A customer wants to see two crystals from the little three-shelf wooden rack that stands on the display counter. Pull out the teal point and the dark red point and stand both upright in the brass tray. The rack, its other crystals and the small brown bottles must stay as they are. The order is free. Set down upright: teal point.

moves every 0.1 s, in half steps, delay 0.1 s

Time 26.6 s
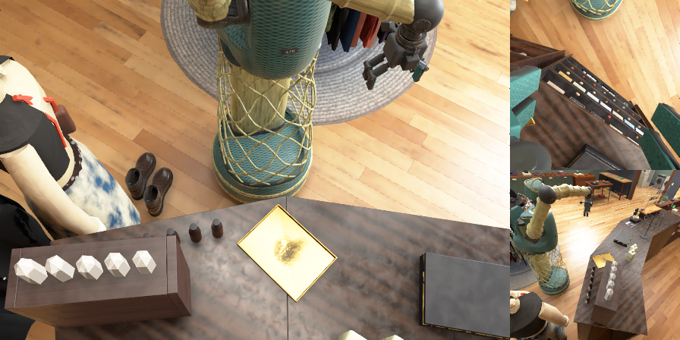C564 R594743433499600500598501521112e477667460

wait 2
R500502500
R500508500503498500500e501500501
R497514500506496500500e505498503
R497518500507494502500e507498505
R497522500508492500500e508498503
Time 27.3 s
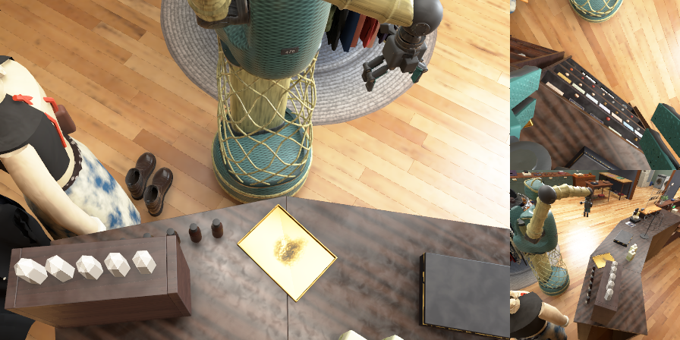C564 R593745433499600503597500523112e478667460

R494526500511492501500e510496505
R493530498513490499500e511496506
R493534498514488498500e514496506
R493536495514488498500e515496508
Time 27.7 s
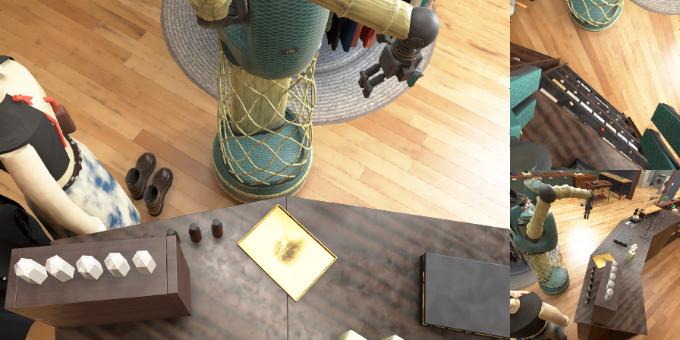C564 R592751433499599512595498530112e481666461

R491538492516490497500e516496509
R489540491516490494500e516496509
R488538489516490491500e516494512
R488538487516490488500e519492512
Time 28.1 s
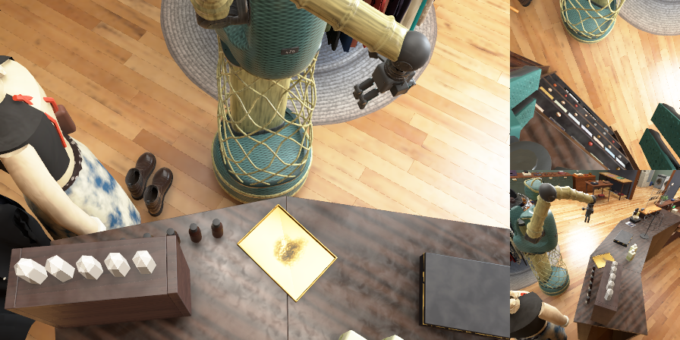C564 R590760431501597524592490537112e484665463

R487538482515490487500e520494514
R486536478514492485500e522494515
R486536472511494482500e522494515
R482532465508494479500e520492517
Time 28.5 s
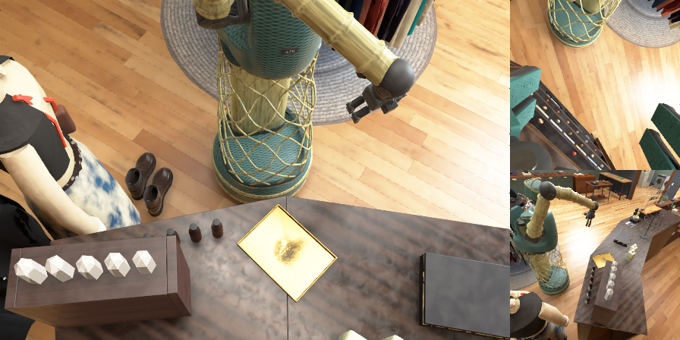C564 R587768427509593535588476541112e489664466

R480530459504496478500e522492518
R477526453500498476500e521492521
R476522446496500474500e523492523
R472518439490502474500e523492523
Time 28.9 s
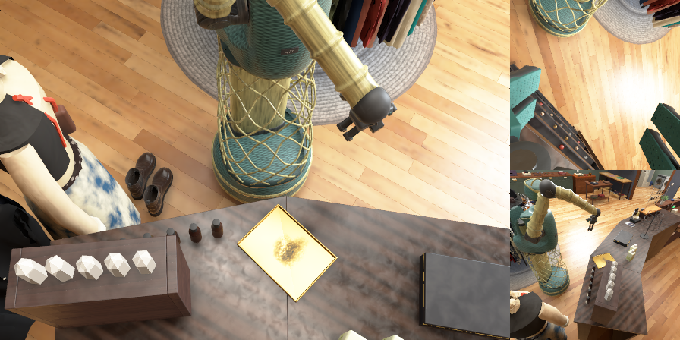C564 R582774417525589538581459543112e494663470

R466512434486504475500e523492523
R459508427482504476500e524492524
R451504418476506476500e523492523
R437498408472508477500e520492522
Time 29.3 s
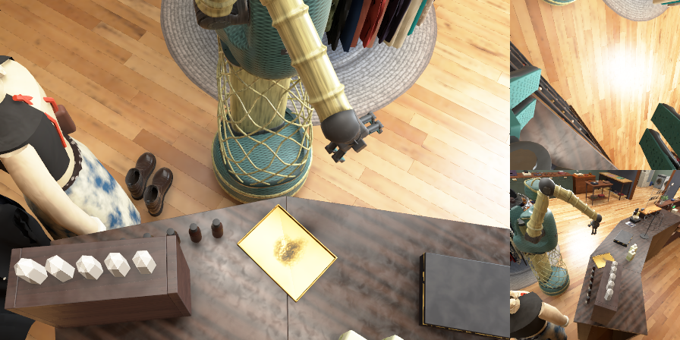C564 R574777402543586528573449546112e498661474

R417492400467512481500e513494521
R392488390464516487500e505494517
R365486387462520494500e495494512
R343486393463524498500e484494506
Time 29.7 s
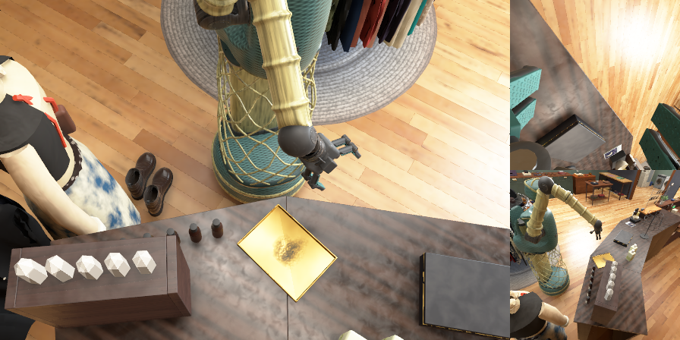C564 R554775379555583502571452551112e498660476

R326490403467528502500e476496503
R315492415473530505500e472496498
R310492431475528508500e469498495
R309494445475528511500e469498495
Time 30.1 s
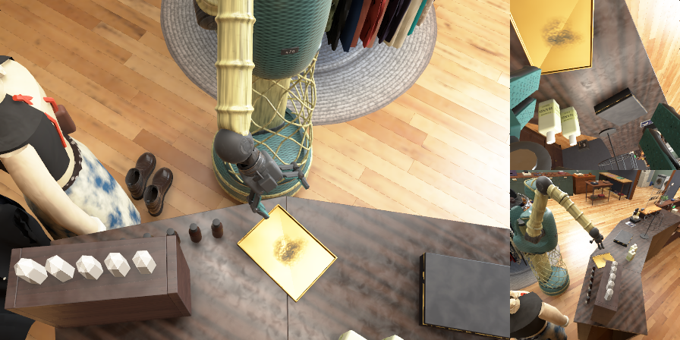C564 R515773359552581473581464546112e491659476

R312496461479528513500e470498497
R319496474482526513500e473498497
R328498484484526515500e476500497
R337498495486524518500e477500499
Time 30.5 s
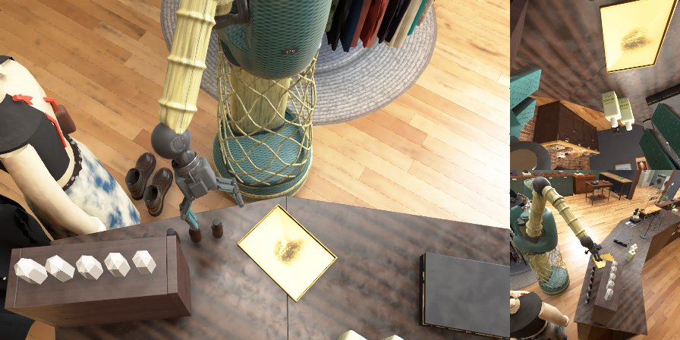C564 R475771351538579452591477534112e484659474

R348496504489522515500e480500499
R361496509491522514500e482500498
R376498514494520514500e485500498
R390500518494516514500e487500498
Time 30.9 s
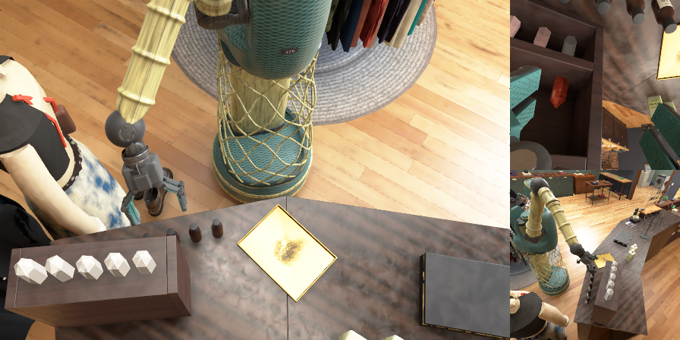C564 R443770352521578441597489521112e479659474

R407500519495514512500e490502498
R422500518498514510500e490502498
R437498516498510507500e493500498
R454500514497508505500e496500498
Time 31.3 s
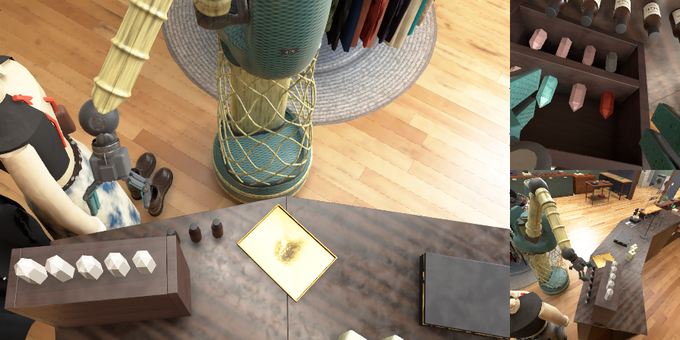C564 R423770356509577437599497512112e476659474

R470500508498506504500e499500499
R486500505
hold
hold
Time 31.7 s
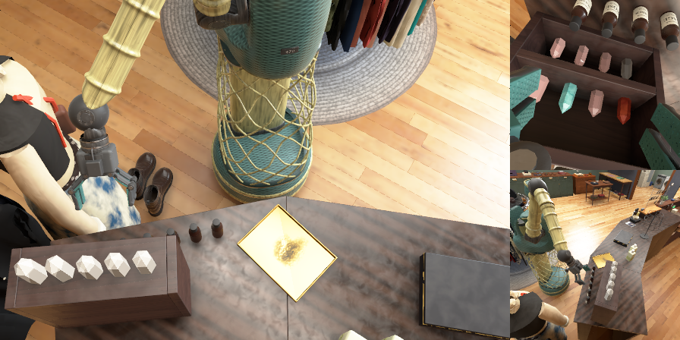C564 R417770357506576436600500509112e475659474

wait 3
R503498500
hold
hold
R491512487492500500486
R481526469480500499463e424506498
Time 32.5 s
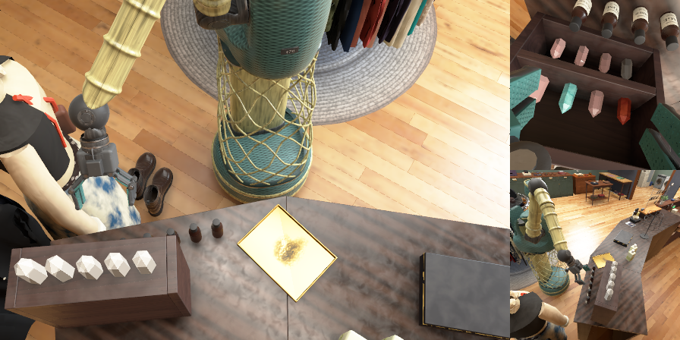C564 R417770357506576435600500509112e472659474

R468538458475500499500e417516482
R465542451470500497467e399524477
R472542442468500497500e397534468
R473542436466502498500e427546445
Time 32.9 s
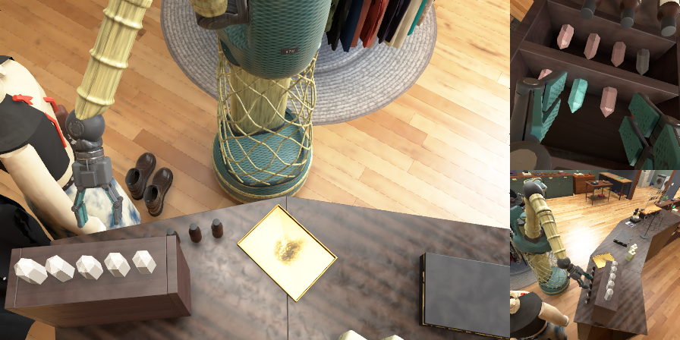C564 R411778347507562422600500509054e452664469

R479538428475502499500
R489532421
R500522431
R503514449497500500500
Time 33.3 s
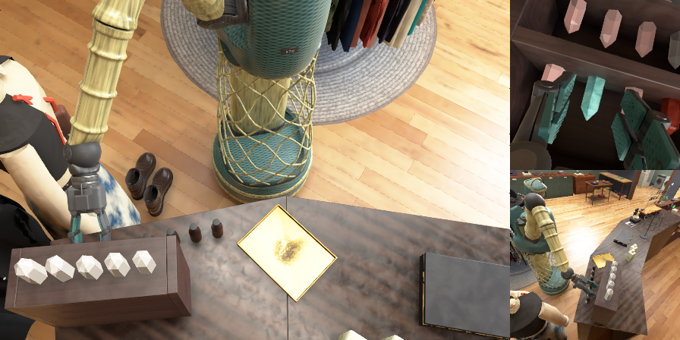C564 R407786331507551414600500509054e447674455

R503504473
R503500492
hold
hold
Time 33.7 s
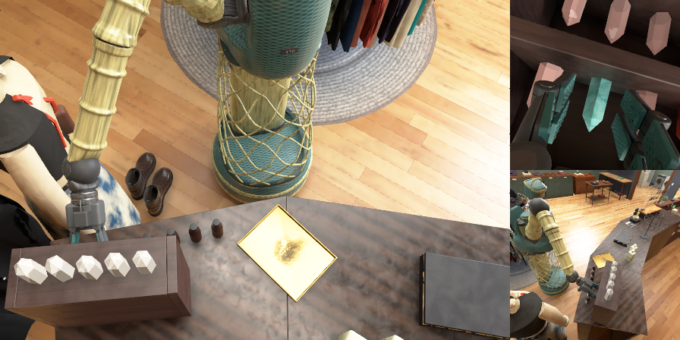C564 R407788326508550414600500509054e446676453

R507502483
R510506467
R513510454e503522473
R513508448e500524470
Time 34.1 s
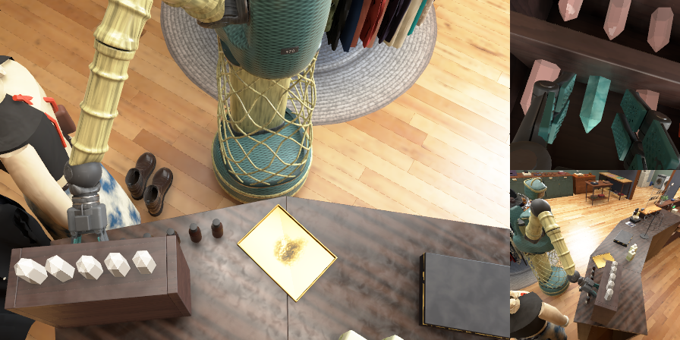C564 R409789321508550414600500509054e447679449

R510504454e500522473
R505502466e501516480
R505500482e501510489
R503498492499500501467e502504496
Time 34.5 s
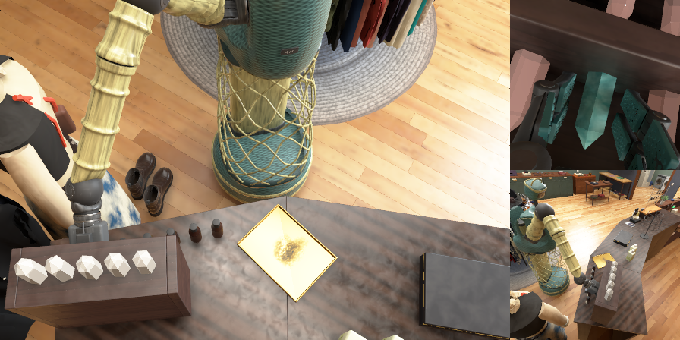C564 R410790312508550414600500509054e447683444

hold
R501498499
hold
hold
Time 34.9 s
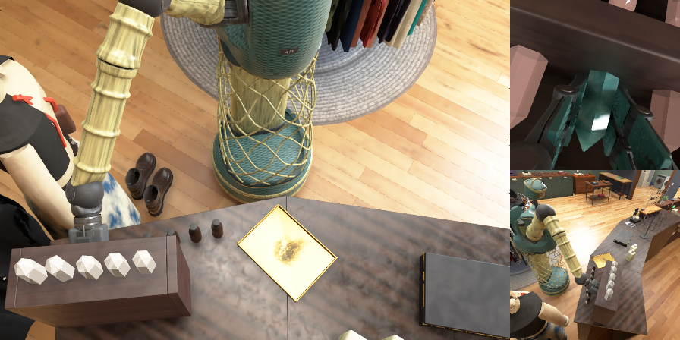C564 R410790311507550414600500509029e447683444

hold
R499492514
R498486531
R497484556
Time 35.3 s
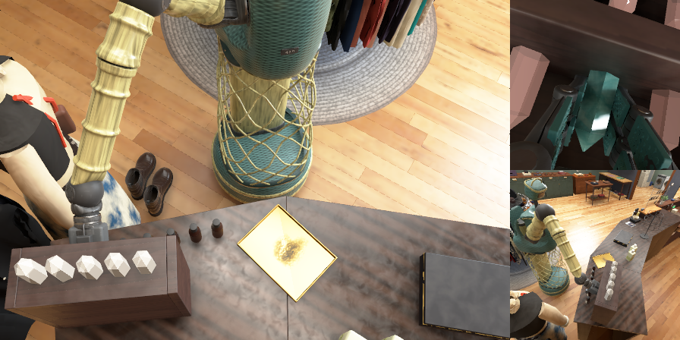C564 R410789314507550414600500508029e447681446

R498488579
R497490596
R504492604e502456560
R531496593503496500500
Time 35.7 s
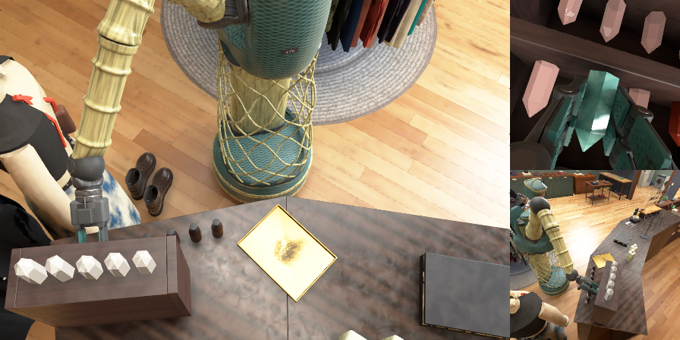C564 R409787333507549413600500508029e449673457

R567498572503490500500
R595502544501486501500
R612506524500484500500e542484511
R617510514501482499500e538490506
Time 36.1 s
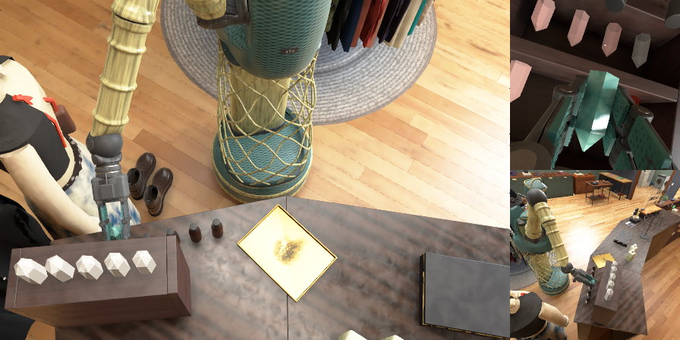C564 R427787344514550414599501517029e458667462

R614510514501480499500e539492505
R611510514500482500500e541494501
R614508511500482500500e544496498
R616512510500482500500e544500496
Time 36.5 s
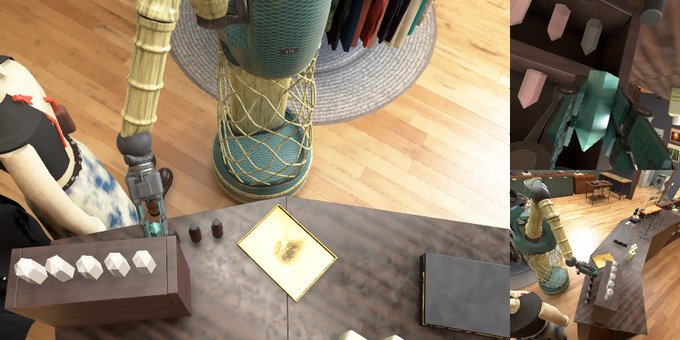C564 R451789347525550417596500529029e468665463

R614514508500482500500e543502494
R613516507500482500500e543504491
R610516504500482500500
R612520502500482500500
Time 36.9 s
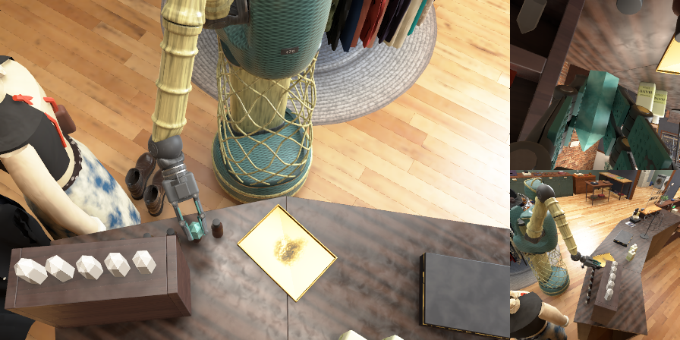C564 R476793348535550421591501541029e479666461

R610522501500482500500
R609524497500482500500e541516480
R608526495500482500500e537520475
R605530492499482499500e541524471
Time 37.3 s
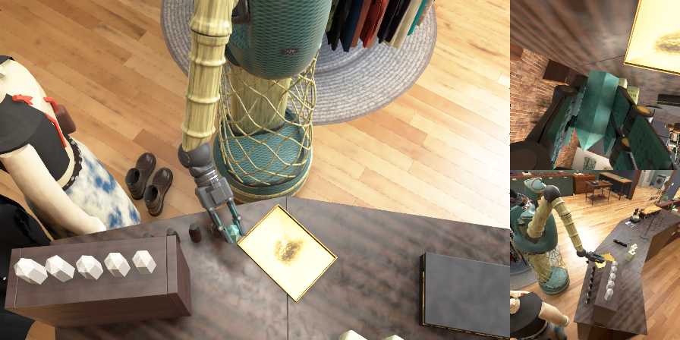C564 R500799348545550427585501553029e489670456

R604532488499484499500e542528468
R606538484501484499500
R602540479500482500500
R595544474500482500500
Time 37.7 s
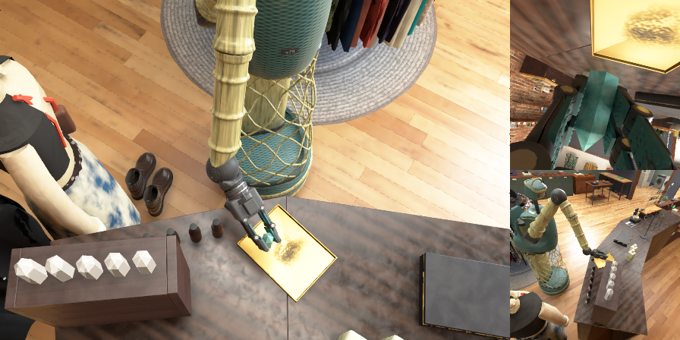C564 R522807344555550433577500563029e499677449

R587550474500484500500
R564556478500488500500
R541558485499492499500e517548456
R517552493e509540462
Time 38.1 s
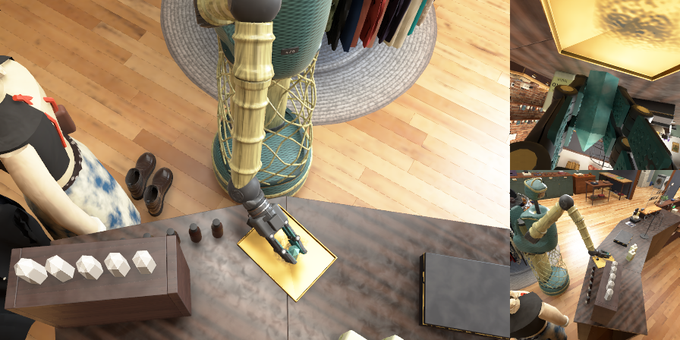C564 R538821339561550439571500571029e506687439

R503542497e509530474
R500524500e505516485
hold
hold
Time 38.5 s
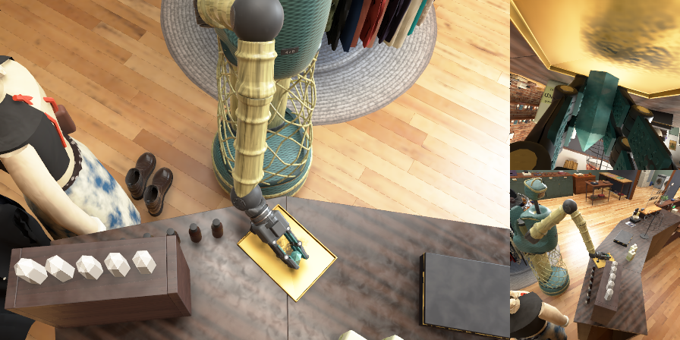C564 R538825339561550438571500571029e507692435

hold
hold
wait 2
R499498501
hold
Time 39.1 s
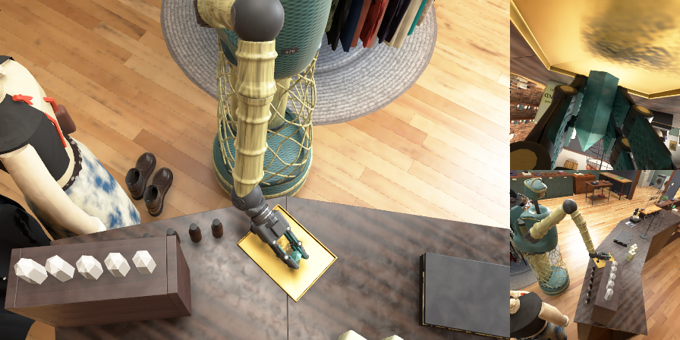C564 R538825339561550439571500570029e507692435

hold
R500500500
hold
R500504500
R500514500
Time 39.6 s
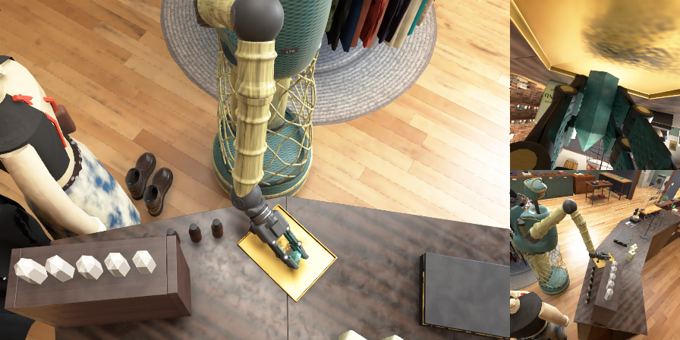C564 R537825339561550438571500570029e507692435

R500520500
R500516500
R501510501
R501504501
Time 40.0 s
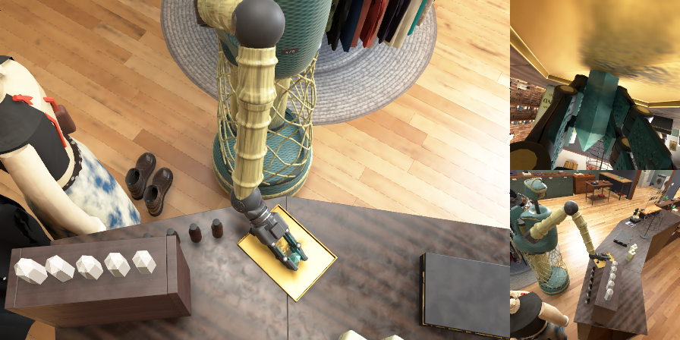C564 R537829339561550439571500571029e507694433

R501502501500500500525
hold
hold
hold
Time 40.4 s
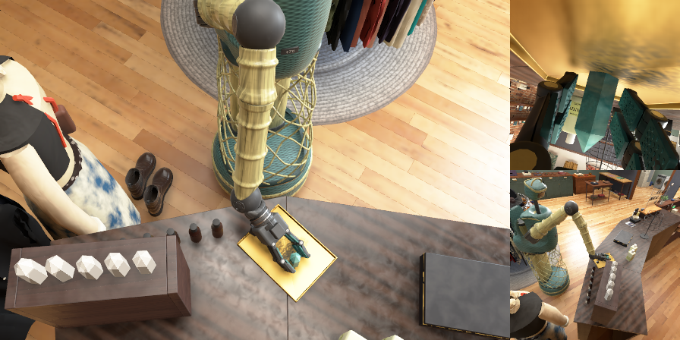C564 R537830339561550439571500571054e508695432

hold
hold
R488488513
R471474528
R453456544
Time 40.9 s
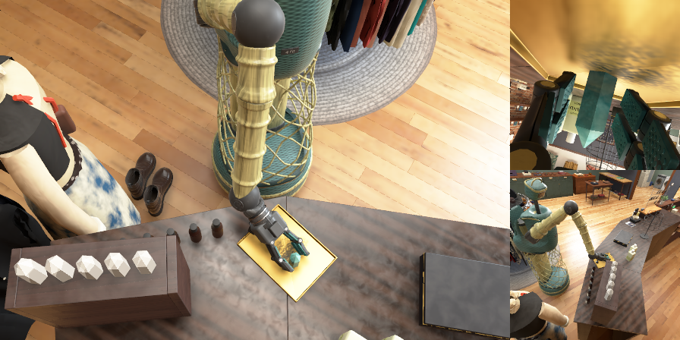C564 R534827341561550438571500570054e506692434

R443446553
R429442544500506500500e455442548
R419444529500512500500
R410446516500514500500
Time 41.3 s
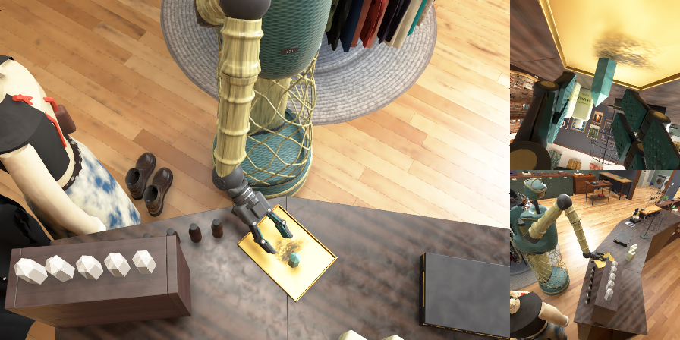C564 R519815351558550435574500567054e497680444

R406448509501516501500
R404452503501516501500
R404454500500516500500e446468532
R401458497500516500500e442472531
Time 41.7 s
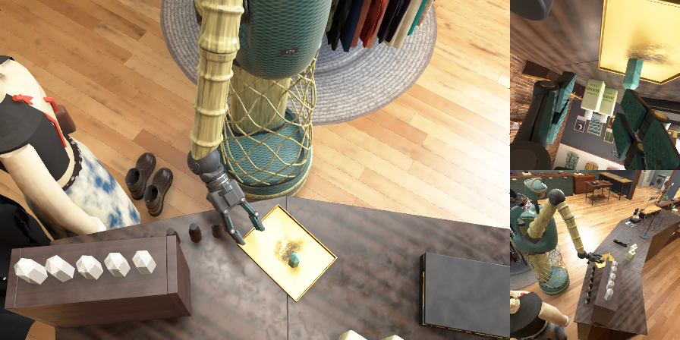C564 R499804352550550429582500558054e487672453

R398460494500516500500
R399462491500516500500
R400462490500516500500
R399464488500516500500
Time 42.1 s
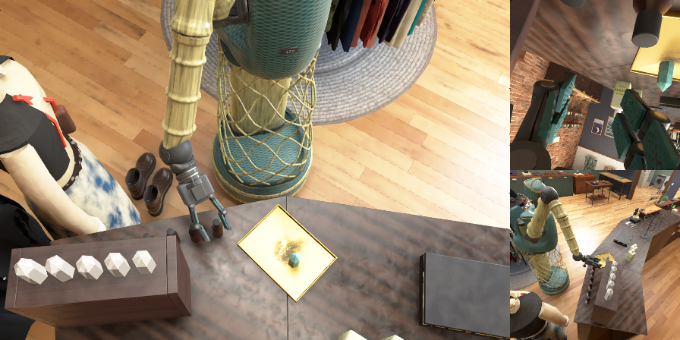C564 R476796350541550424588500548054e476668458

R397466487500516500496e455488521
R398466484500516500500e453492520
R399470483500518500500e458494516
R402472477500518500500
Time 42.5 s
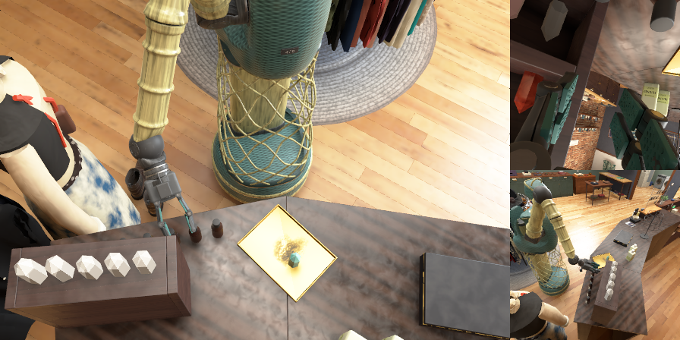C564 R454789347532550419593500537050e466666462

R411476466501516501500
R444488446500510503500
R479502428499506501500
R504510432
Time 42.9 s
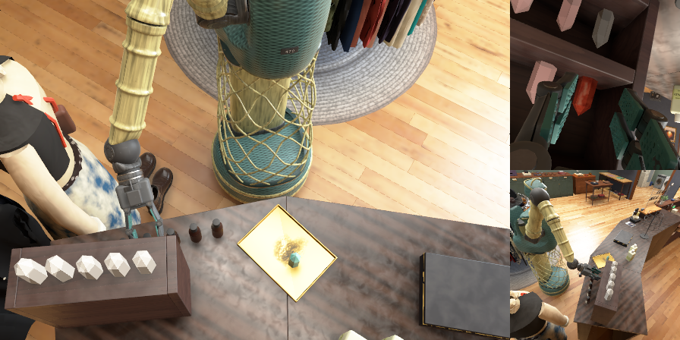C564 R440786336526550417596500530050e461669458

R511510452
R511504479
hold
hold
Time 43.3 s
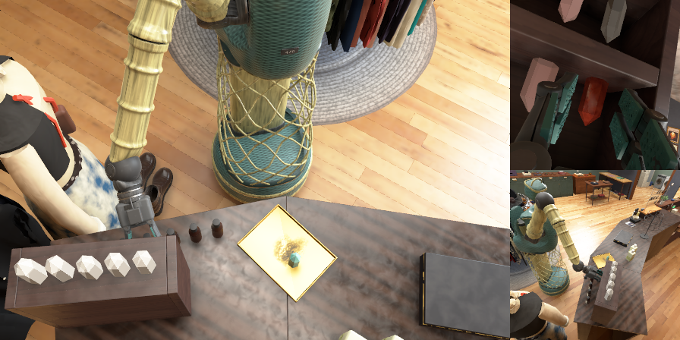C564 R442788329525550417596500529050e462672454

hold
R501500499
hold
hold
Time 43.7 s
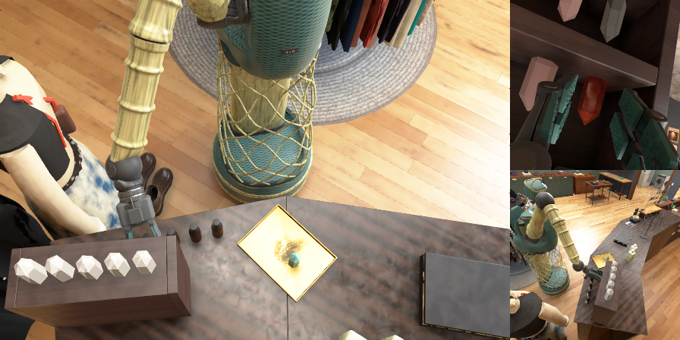C564 R442788329525550417596500529050e462672454

R503498500
hold
hold
hold
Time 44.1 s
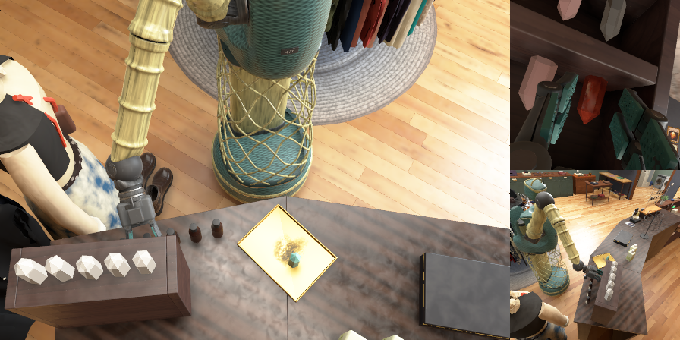C564 R442788329525550417596500529050e462672454

hold
R505502485
R510506469
R514510455
R514510450
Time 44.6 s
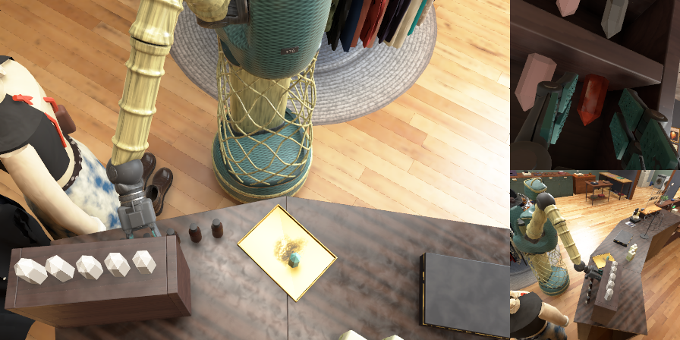C564 R443789325525550417596500529050e463675450

R514506458
R510502469
R508498482
R505500493500500500472
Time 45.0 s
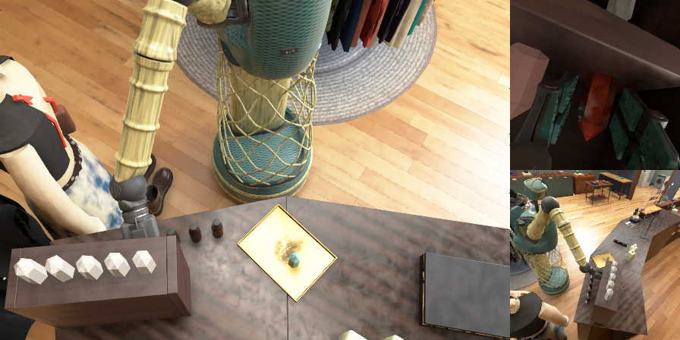C564 R446790316525550417596500529050e464678445

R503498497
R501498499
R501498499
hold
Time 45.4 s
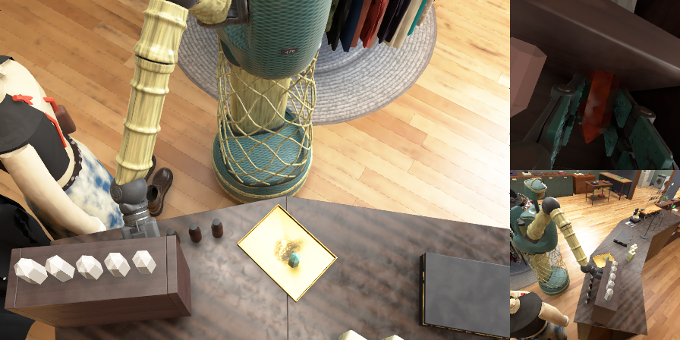C564 R446790315525550417596500529031e464679445

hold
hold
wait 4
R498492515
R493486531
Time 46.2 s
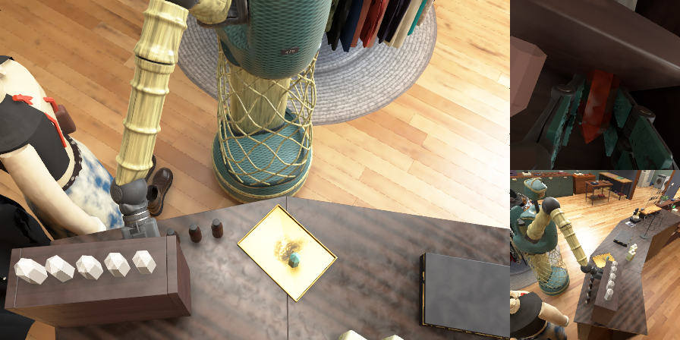C564 R446790316525550417596500529031e464678446

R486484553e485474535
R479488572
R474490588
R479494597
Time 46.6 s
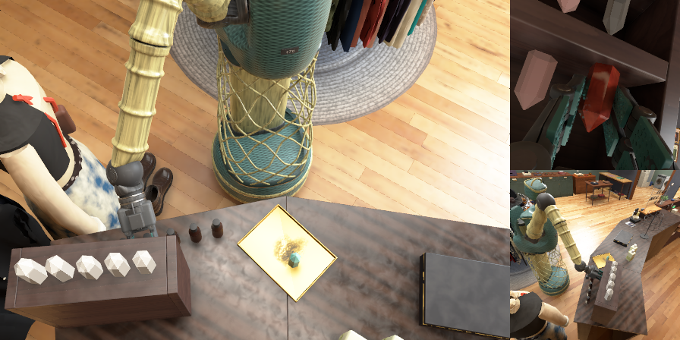C564 R441787331525550417596500529033e462671455

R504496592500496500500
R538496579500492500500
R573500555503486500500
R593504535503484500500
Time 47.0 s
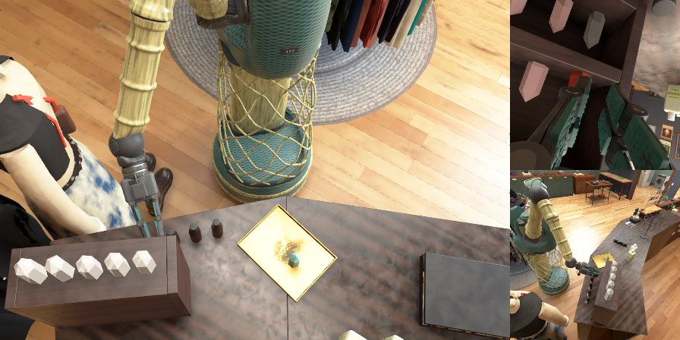C564 R448786347530550418594500534022e464665464

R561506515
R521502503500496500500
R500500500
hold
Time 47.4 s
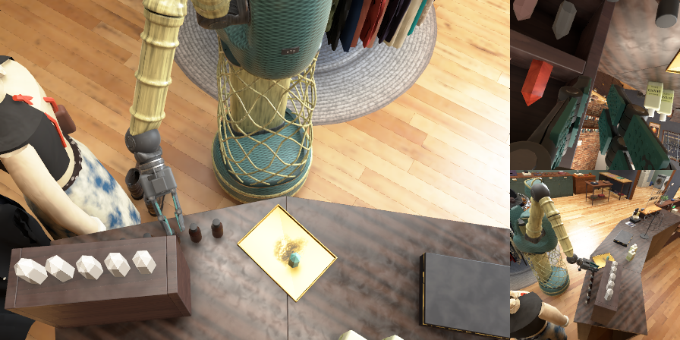C564 R456787349533550420593500538022e468664465

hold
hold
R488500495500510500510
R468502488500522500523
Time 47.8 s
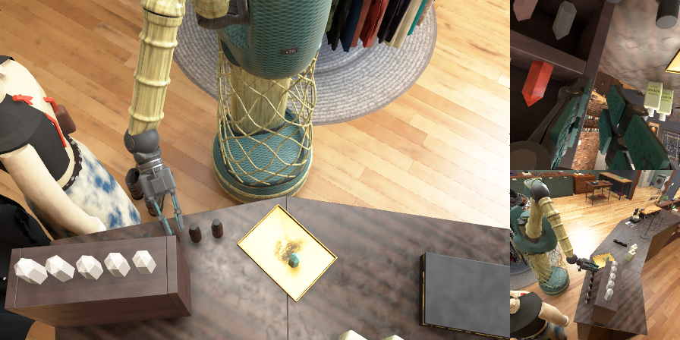C564 R455787349531550419593500536023e468664465

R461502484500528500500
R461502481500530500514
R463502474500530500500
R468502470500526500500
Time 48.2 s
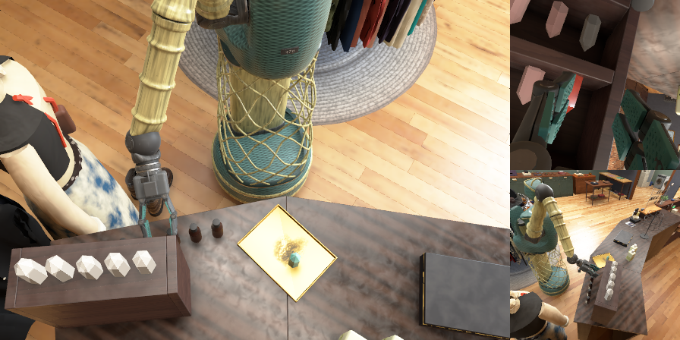C564 R446787344513550414599500515054e477666461

R478504466500516500500e521516476
R489504470e504512480
R495502483e501508489
Re502502496
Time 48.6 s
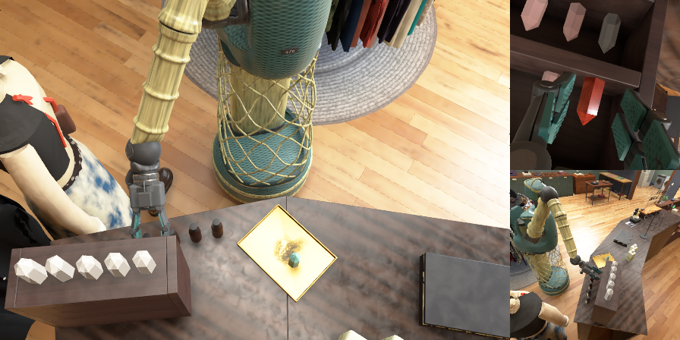C564 R442788338508550414600499508054e479669457

hold
hold
R501502483
R501504465
